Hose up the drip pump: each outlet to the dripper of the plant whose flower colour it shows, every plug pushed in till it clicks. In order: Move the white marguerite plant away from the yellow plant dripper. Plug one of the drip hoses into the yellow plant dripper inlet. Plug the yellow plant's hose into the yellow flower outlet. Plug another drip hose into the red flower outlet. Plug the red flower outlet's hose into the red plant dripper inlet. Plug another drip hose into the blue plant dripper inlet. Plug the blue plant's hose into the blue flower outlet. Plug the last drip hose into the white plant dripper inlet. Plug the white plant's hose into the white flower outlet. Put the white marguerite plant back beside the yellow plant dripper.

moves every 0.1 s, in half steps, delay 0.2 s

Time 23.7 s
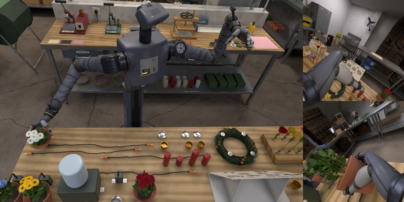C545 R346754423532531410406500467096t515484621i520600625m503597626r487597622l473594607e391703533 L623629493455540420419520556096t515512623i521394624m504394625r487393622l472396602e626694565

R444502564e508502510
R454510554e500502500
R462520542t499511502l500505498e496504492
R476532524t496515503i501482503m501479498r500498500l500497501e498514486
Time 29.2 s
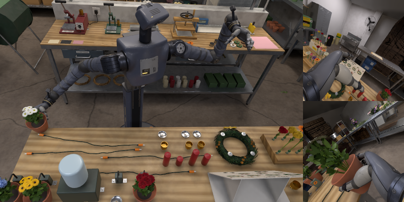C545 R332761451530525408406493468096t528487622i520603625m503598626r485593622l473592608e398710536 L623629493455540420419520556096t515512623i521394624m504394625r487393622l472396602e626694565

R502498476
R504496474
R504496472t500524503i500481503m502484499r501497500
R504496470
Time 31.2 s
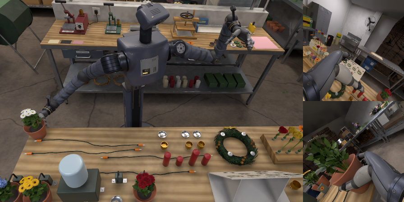C545 R333764442531506405405491469096t530488622i520602625m504597626r485592622l473592608e398720524 L623629493455540420419519556096t515512623i521394624m504394625r487393622l472396602e626694565

hold
Rt495539502i500473503m501479498r500495500e508510498
Rt495544501i499470503m501478498e518522496
Rt495548501i500466501m501472497r500494500l500495502e524528494
Rt495552501i500465500e526530490
Rr501493500e526530486
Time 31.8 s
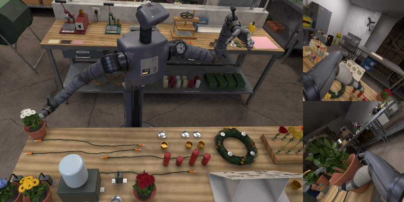C545 R333764442531507405406491468096t530488622i520602625m504597626r485592622l473592608e401724523 L623629493455540420419519556096t515512623i521394624m504394625r487393622l472396602e626694565

Rt495552501e526530484
Re524528482
Re522528480
Re522528476
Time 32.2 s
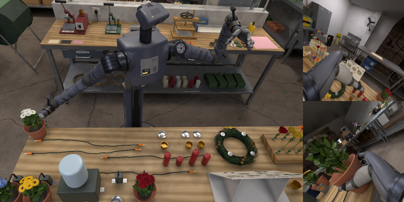C545 R333764442531507405405491469096t530487622i521600625m504596626r486591622l473587610e406730520 L623629493455540420419519556096t515512623i521394624m504394625r487393622l472396602e626694565

Rt496534505i500479502m501483499r500496500e520524478
R500500500t499508502i500495501m500496500r500499500
R502498500t500499500i500501500m500501500r500501500l500501500
R500498500t500498500i500503500m500503500r500503500l500503499
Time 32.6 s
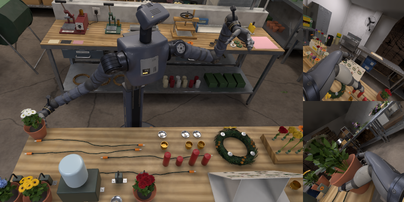C545 R333764442531507405405492469096t530485621i521600625m504596626r486591622l473587610e410735516 L623629493455540420419519556096t515512623i521394624m504394625r487393622l472396602e626694565

Rt500497499i500502500m500503500r500504500l500504499
Rt499498500i500503500m500506500r500507500l500507498
Rt494494496i500512494m500514495r501520496l499520490
Rt488489491i500518489m500521489r501526490l499524486
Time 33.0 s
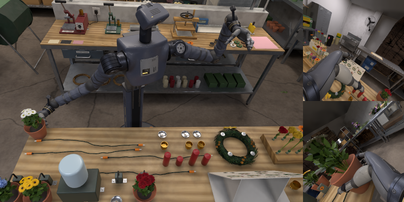C545 R333764442531507405405492469096t530481620i521604624m504600626r486595622l473590609e410735517 L623629493455540420419520556096t515512623i521394624m504394625r487393622l472396602e626694565

Rt487483485i500517488m500522486r501526487l498524483
Rt491489489i500513490m500514491
R500498504t498496497i500506494m500507495
R496496514t501502502l499504496
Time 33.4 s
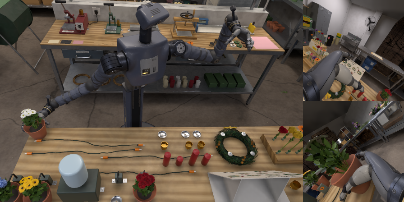C545 R333764442531507405405492469096t516465608i521624613m504624613r487625610l471616593e410735517 L623629493455540420419520556096t515512623i521394624m504394625r487393622l472396602e626694565

R492490526502502500500t502503502l499504496
R490484540502506498500t499502501l499504495
R492478546504510498500t499501500
R500476540508520496500e544500550
